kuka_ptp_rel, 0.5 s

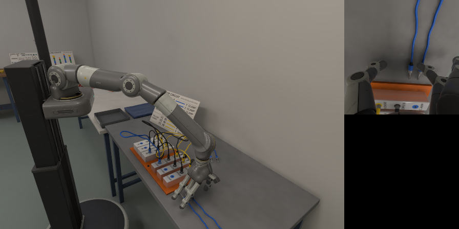R joints 32 85 -10 43 -4 62 102, 646 -427 899, -1 0 -100, -94 -35 0, 77, tips 0 -50 175, 30 125 157, 0 50 178, -30 124 158. Torso joints 997. Base. Camera 325 -1071 1619, 24 88 -41, 97 -26 3

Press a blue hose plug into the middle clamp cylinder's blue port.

PTP_REL {A1 0.99, A2 -0.25, A3 0.33, A4 2.58, A5 0.85, A6 -2.79, A7 -0.53}
GRIP(79.9)
